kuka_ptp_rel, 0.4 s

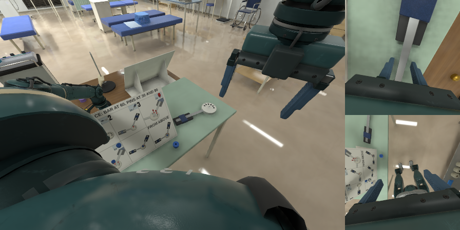R joints 109 14 -77 101 -68 103 -89, 352 4 465, 0 0 -100, 0 -100 0, 110. L joints 39 72 -77 52 102 -53 139, 333 645 25, 0 1 -100, 26 97 1, 44. Torso joints 481. Base. Head 31 49. Camera 96 41 646, 56 34 -75, 52 -85 0

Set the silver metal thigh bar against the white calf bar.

L: PTP_REL {A1 -0.12, A2 -0.35, A3 0.11, A4 -0.54, A5 0.13, A6 0.00, A7 -0.81}
L: GRIP(3.8)
